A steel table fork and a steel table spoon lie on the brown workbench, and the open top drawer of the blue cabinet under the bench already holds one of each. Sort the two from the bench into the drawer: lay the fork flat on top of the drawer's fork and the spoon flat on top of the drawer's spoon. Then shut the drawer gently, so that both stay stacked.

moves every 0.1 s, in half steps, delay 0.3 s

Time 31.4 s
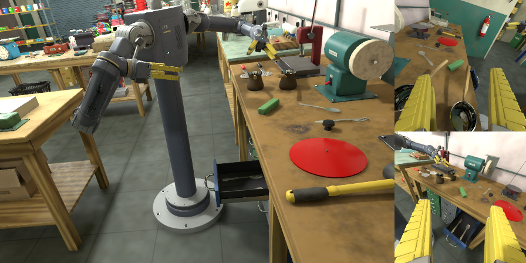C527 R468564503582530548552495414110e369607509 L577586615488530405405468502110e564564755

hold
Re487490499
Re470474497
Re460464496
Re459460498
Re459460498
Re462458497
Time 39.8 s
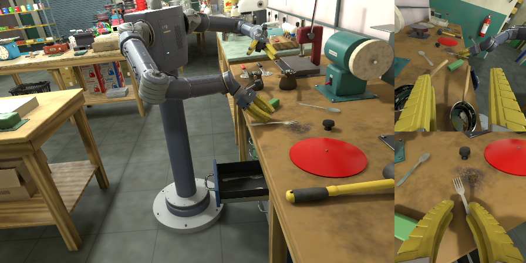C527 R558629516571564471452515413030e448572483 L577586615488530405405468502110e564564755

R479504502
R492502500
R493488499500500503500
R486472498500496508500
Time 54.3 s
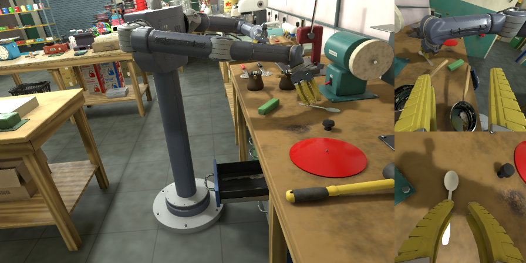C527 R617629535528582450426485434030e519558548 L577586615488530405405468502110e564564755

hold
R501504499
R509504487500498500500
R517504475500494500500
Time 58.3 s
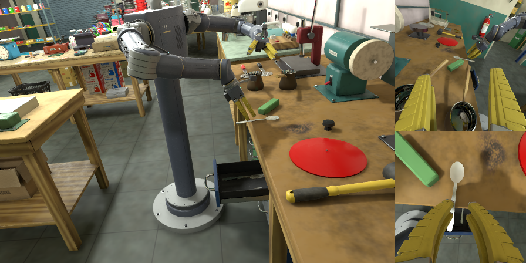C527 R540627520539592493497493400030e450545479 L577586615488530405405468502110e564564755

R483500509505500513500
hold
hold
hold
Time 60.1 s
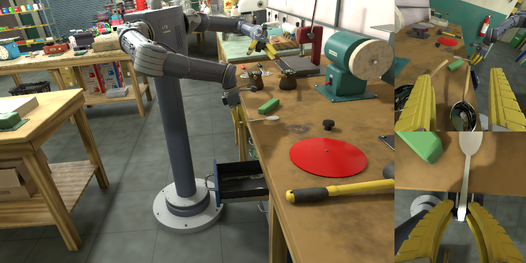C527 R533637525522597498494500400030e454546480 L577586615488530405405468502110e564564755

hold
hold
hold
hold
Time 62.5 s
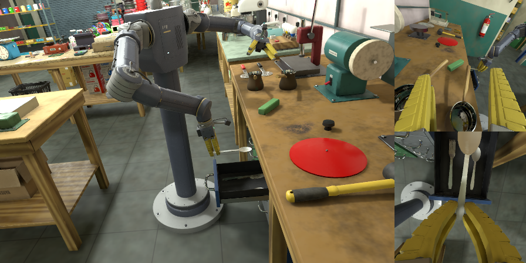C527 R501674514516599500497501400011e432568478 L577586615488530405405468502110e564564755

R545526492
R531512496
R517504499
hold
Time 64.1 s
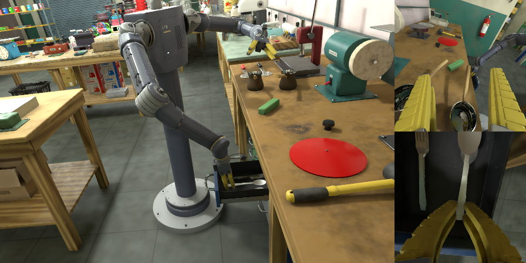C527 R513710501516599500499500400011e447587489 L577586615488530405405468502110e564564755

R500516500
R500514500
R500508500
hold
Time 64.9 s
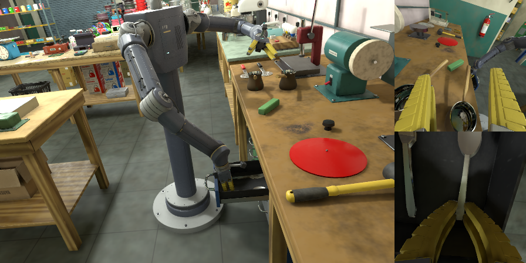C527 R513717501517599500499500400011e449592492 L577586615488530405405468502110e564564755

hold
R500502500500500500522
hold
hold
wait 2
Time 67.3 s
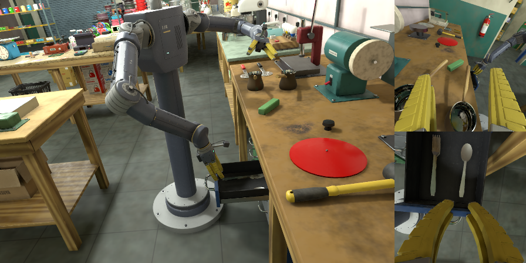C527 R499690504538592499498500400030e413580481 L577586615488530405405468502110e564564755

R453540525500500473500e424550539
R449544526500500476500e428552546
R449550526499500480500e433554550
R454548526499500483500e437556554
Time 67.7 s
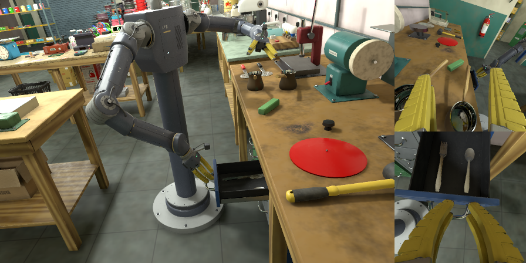C527 R488697508559581499498500400030e394590488 L577586615488530405405468502110e564564755

R463540523500500489500e442550555
R474528514500500492500e457536544
R487514505e478518524
Re493506507
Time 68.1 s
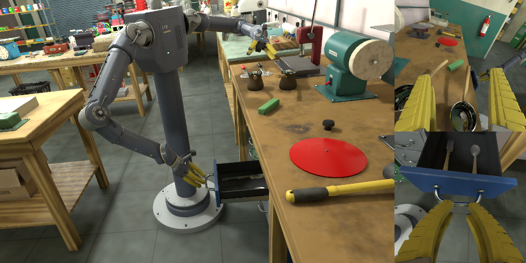C527 R479705513568573499498500400030e383599496 L577586615488530405405468502110e564564755

R501500501
hold
hold
R511500500
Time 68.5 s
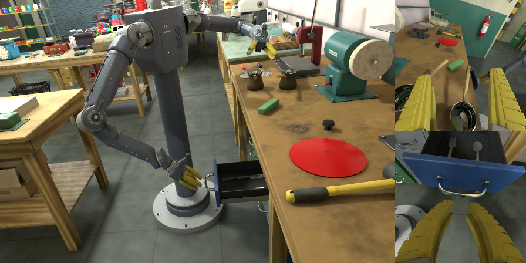C527 R476709515571570499498500400030e378603502 L577586615488530405405468502110e564564755

R523500499
R527500500
R524500500
R521500498
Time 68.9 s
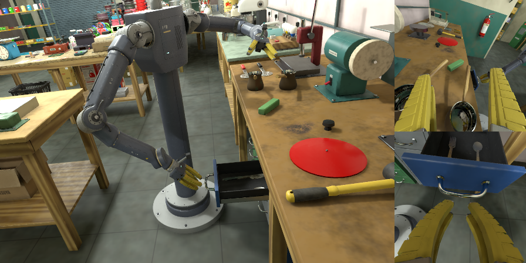C527 R477709515571570499498500400030e380604501 L577586615488530405405468502110e564564755

R521500498
R525500499
R531500499
R542500498
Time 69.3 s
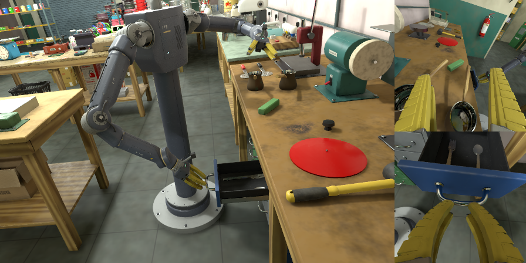C527 R482709515571570499498500400030e384605500 L577586615488530405405468502110e564564755

R552500499
R559500497
R561500499
R561500499
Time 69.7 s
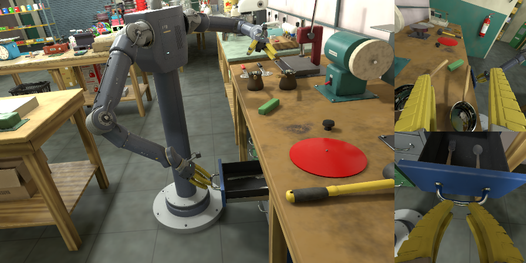C527 R490709515571570499498500400030e392606498 L577586615488530405405468502110e564564755

R564500499
R564500499
R562500497
R561500499
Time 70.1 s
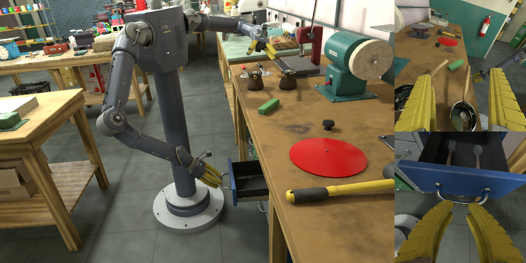C527 R502709514571570499498500400029e401607497 L577586615488530405405468502110e564564755

R561500499
R562500497
R561500499
R562500497
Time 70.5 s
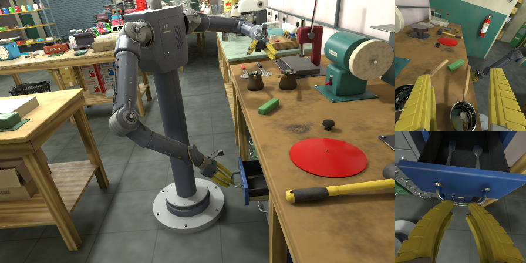C527 R517709514571570499498500400029e417608497 L577586615488530405405468502110e564564755

R562502497
R562500500
R561500499
R562500497
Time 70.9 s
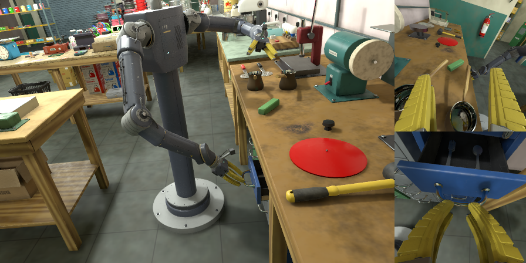C527 R531709514571570499498500400030e430608498 L577586615488530405405468502110e564564755

R561500499
R558500499
R552500499
R544502499
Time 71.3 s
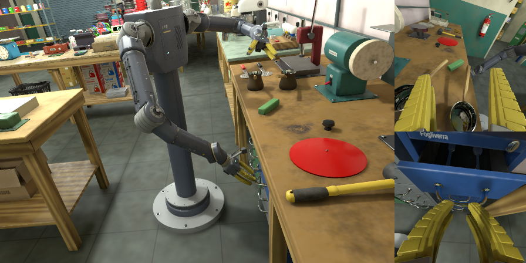C527 R543709513571570499498500400030e440608500 L577586615488530405405468502110e564564755

R534502499
R525500499
R520500499
R520500499
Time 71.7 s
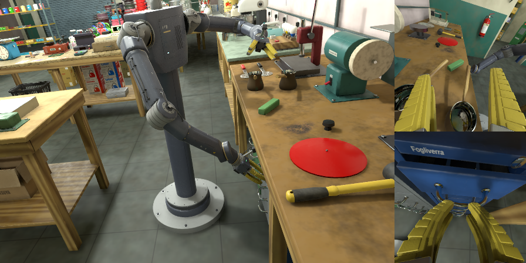C527 R555709513571570499498500400029e453607504 L577586615488530405405468502110e564564755

R521500500
R520500499
R516500501
R514500499
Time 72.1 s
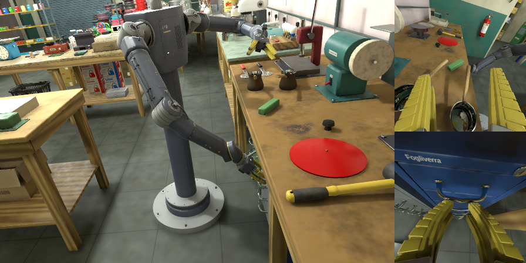C527 R560709513571570499498500400030e457607506 L577586615488530405405468502110e564564755

hold
hold
hold
R486500501500502500540
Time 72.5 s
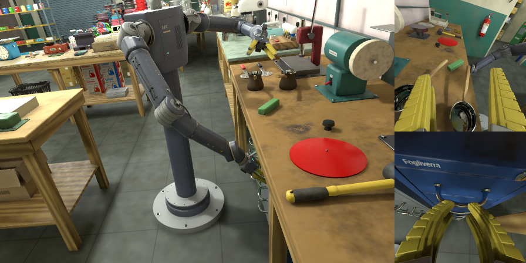C527 R561709513571570499498500400028e458607507 L577586615488530405405468502110e564564755

R463500502
R429498503
R408492503
R397484500
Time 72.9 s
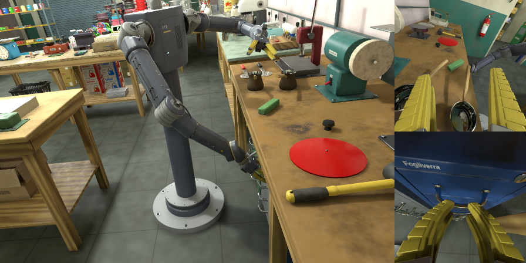C527 R560709513571570498497500400030e455607505 L578586615488530405405468502110e564564755

R398476502e396488462
R404468501500498500500e402480465
R414462502e412474468
R435466503
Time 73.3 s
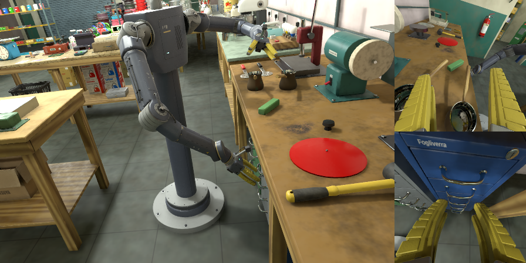C527 R540706513571571498497500400069e434605496 L577586615488530405405468502110e564564755

R458474502
R480488501
hold
hold
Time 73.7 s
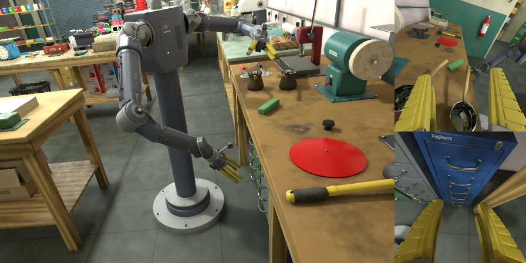C527 R523699514571571498497500400071e419600491 L577586615488530405405468502110e564564755

R500500500
hold
hold
hold
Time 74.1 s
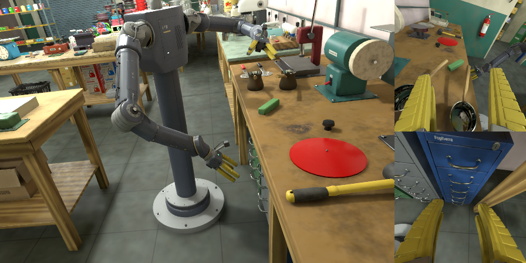C527 R521698514571571498498500400071e419600491 L577586615488530405405468502110e564564755

hold
hold
hold
hold
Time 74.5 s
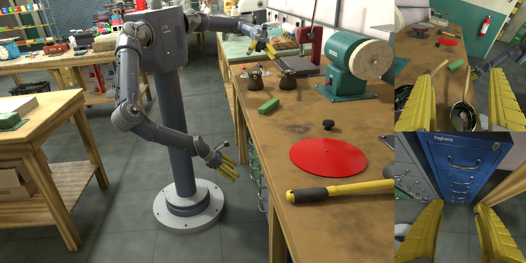C527 R521698514571571498498500400071e419600491 L577586615488530405405468502110e564564755

hold
hold
hold
hold
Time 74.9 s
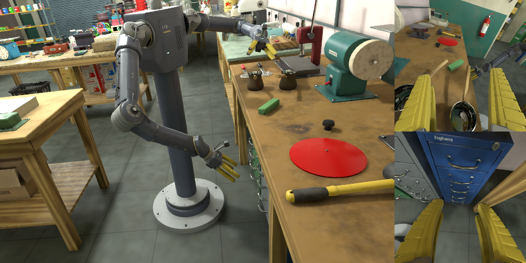C527 R521698514571571498498500400071e419600491 L577586615488530405405468502110e564564755

done
